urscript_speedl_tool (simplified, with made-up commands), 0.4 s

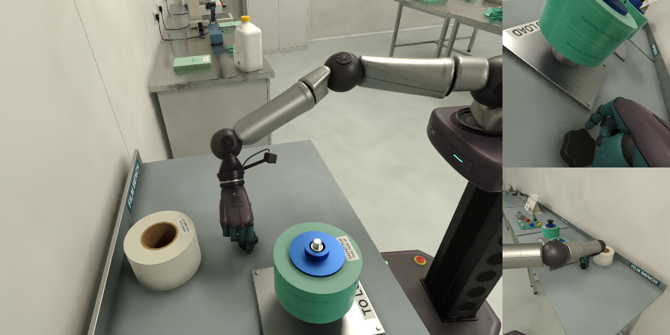R -50 604 526, 0 100 0, 16 0 -99, 40, tips 15 10 124, 15 85 126, 6 44 74, -10 41 66, -21 39 59. Base. Camera 637, -4 59 80, 100 6 0

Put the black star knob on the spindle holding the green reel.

speedl(in_tool([0.000, 0.000, 0.000, 0.00, 0.00, 0.00]), a=5)
rq_move(173)
set_thumb([0.001, 0.020, -0.001])
set_index([0.001, -0.025, -0.001])
set_middle([0.000, 0.000, 0.000])
set_ring([0.000, 0.000, 0.000])
set_little([0.000, 0.000, 0.000])
set_base([0.000, 0.000, 0.000])
